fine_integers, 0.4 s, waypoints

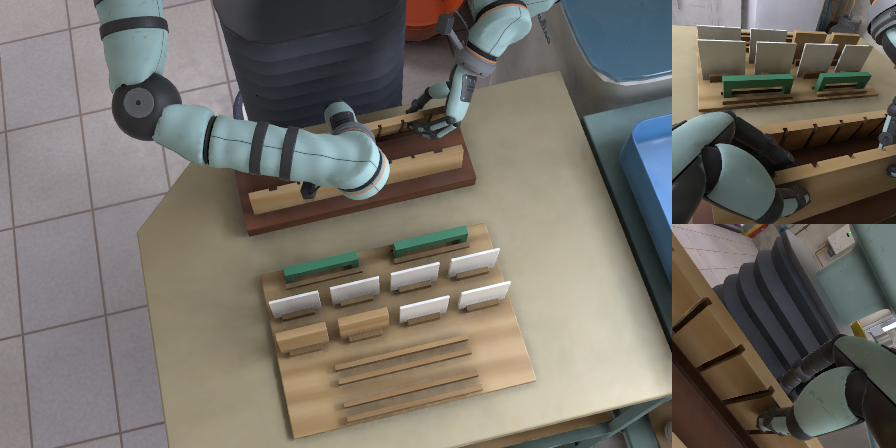R 339 -3 83, -22 16 -96, -97 -5 22, 7, tips 13 29 106, 18 49 106, 3 48 105. L 341 107 82, -18 -77 -62, -96 0 28, 7, tips 13 -29 104, 18 -48 105, 4 -49 104. Base. Camera 974 -102 1232, -39 4 -92, 22 97 -5
33922,-283,8273,22119,-21329,-4311,674,1278,2874,10589,1781,4857,10646,295,4760,10535,34137,10678,8201,17193,-15103,5271,721,1299,-2850,10394,1774,-4774,10533,384,-4889,10412,0,0,0

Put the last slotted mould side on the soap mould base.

33918,-310,8308,22116,-21332,-4309,0,1277,4678,10000,1731,4136,10414,384,3743,10066,34133,10690,8205,17193,-15105,5269,0,1697,-5745,8896,1655,-2630,9435,378,-3870,9995,0,-3,-3
